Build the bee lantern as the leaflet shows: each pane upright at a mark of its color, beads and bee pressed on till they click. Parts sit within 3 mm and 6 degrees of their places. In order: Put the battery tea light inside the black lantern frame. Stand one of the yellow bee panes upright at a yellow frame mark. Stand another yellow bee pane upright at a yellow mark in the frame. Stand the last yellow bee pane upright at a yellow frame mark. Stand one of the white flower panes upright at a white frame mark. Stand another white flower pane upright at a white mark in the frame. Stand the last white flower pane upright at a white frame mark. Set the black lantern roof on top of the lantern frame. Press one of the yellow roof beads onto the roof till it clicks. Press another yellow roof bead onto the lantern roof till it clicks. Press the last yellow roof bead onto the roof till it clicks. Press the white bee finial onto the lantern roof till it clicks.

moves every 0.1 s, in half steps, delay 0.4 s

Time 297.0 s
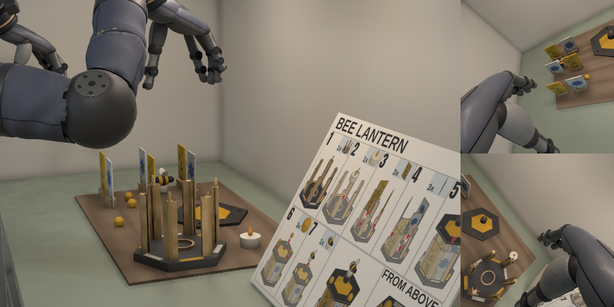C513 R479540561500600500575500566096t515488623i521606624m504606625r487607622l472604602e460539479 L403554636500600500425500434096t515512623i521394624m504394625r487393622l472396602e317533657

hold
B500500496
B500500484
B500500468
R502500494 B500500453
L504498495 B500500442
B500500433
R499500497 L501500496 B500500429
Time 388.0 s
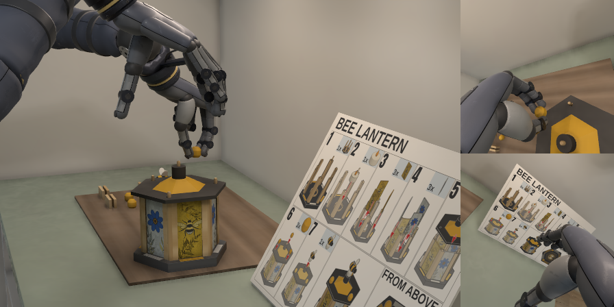C513 R481540490500600500597500526096t515488623i521606624m504606625r487607622l472604602e428540426 L488572574499600500432500427011t515467624i523441625m506442624r490457556l478458551e409521606

L499506502m500507497
Lt501487495
Lt501488496i498507498m500506498
L500502500i498506499
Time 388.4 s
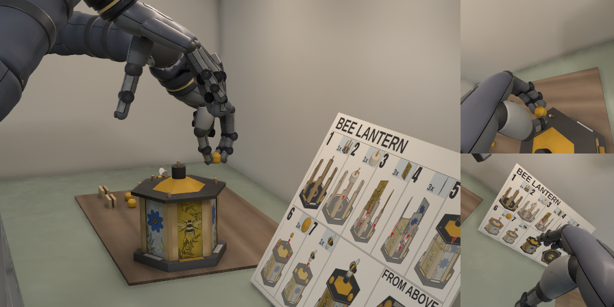C513 R481540490500600500597500526096t515488623i521606624m504606625r487607622l472604602e428540426 L493576571500600500431500427010t515466623i524440625m506442624r490457556l478458551e411524602

L500510500i498506498
L498518499502500501500t501489497
L498522499t501491498i499505498m500505498
L500522500t501492498m500504498
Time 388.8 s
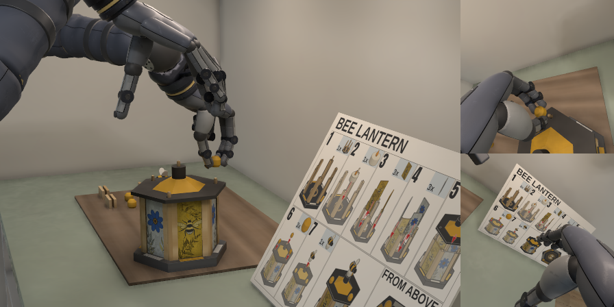C513 R481540490500600500597500526096t515488623i521606624m504606625r487607622l472604602e428540426 L493576571500600500431500427010t515466623i524441625m506442624r490457556l478458551e411524602

L500520500
L500516500t500493498i499503499m500503499
Lt500494498m501502499
hold
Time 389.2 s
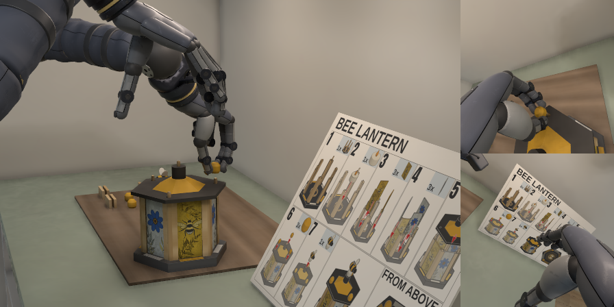C513 R481540490500600500597500526096t515488623i521606624m504606625r487607622l472604602e428540426 L493580570500600501431501427010t515467624i523441625m506442625r490457556l478458551e411527601

L498500499
Lt500492498i500505499m500504499
Lt500493499i500504499
Lt500498499i500502499m500501499
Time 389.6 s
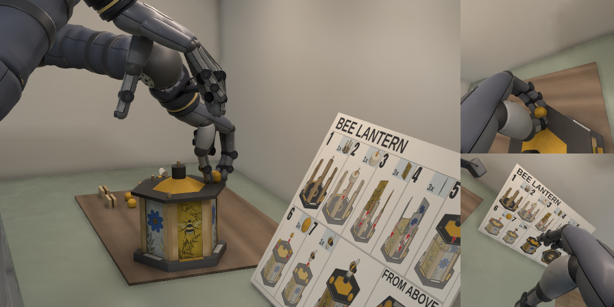C513 R481540490500600500597500526096t515488623i521606624m504606625r487607622l472604602e428540426 L493583571500600501431501427011t515467624i523440625m506442625r490457556l478458551e411528601

L500502500t500501500i499499500m500499500
Lt500502500i499497500m500498500
Lt500503500i499496500m500496500
Lt500503500
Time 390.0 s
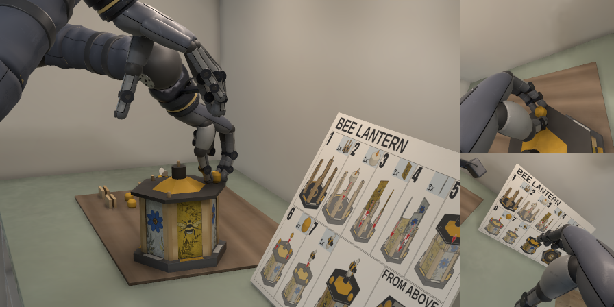C513 R481540490500600500597500526096t515488623i521606624m504606625r487607622l472604602e428540426 L493583571500600501431501427011t514467624i524440625m507441625r490457556l478458551e411528601

Lt500503500i500498500
hold
Lt500502500
L500498500
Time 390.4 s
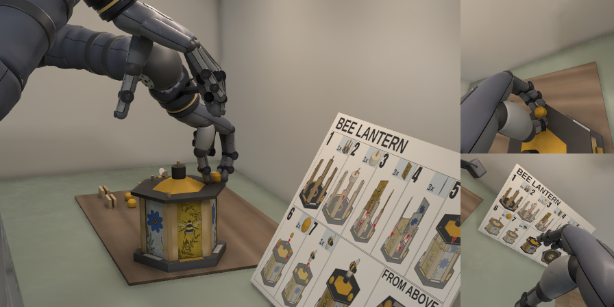C513 R481540490500600500597500526096t515488623i521606624m504606625r487607622l472604602e428540426 L493583571500600501431501427017t514469624i523437625m507438625r490457556l478458551e411528601

L500496500
L500488500t501500500m500498500r500501501l500501501
L498480499t501497500i501503500m500503500r500503510l501503509
L497476501i501504500m500504500r500503510e500478500
L499476502t500497500e497480503
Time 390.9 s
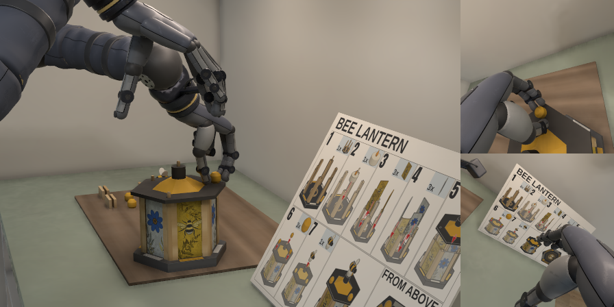C513 R481540490500600500597500526096t515488623i521606624m504606625r487607622l472604602e428540426 L493583571500600501431501427021t514472624i523436625m507437625r490457556l478458551e411528601

L500484500498500499500t500497500i500504500m500504500
L500496500i500504500m500504500
Lt500497500i500504500m500504500
Li500504500m500504500
